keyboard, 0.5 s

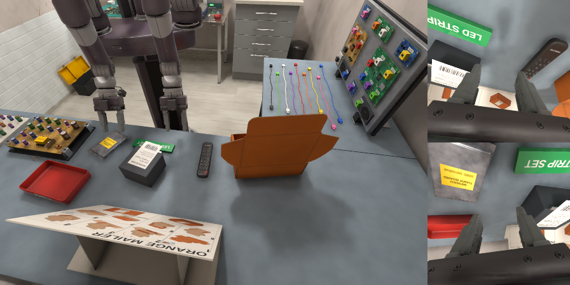R -402 546 561, 1 85 -52, 100 0 1, 55. L -156 546 562, 1 87 -50, 100 -1 1, 55. Base. Camera 659, -1 75 66, 100 2 0

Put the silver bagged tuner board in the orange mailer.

B -48 -109 -0.9
